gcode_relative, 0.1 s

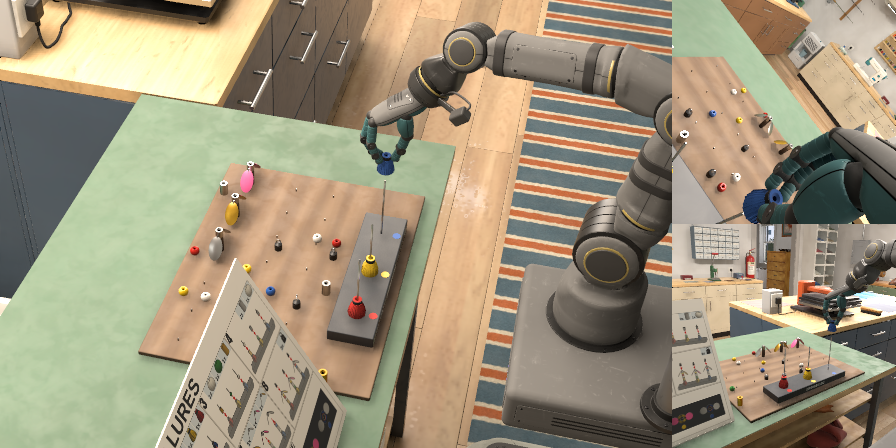R 410 -38 193, 0 0 -100, 99 17 0, 11, tips 13 27 105, 20 51 106, 6 51 105. Base. Camera 215 1253 1232, 15 -72 -67, -97 -23 3

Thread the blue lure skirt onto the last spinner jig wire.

G91 G1 X-1.4 Y0.2 Z-5.2 A0.0 B0.0 C0.0 S0.0
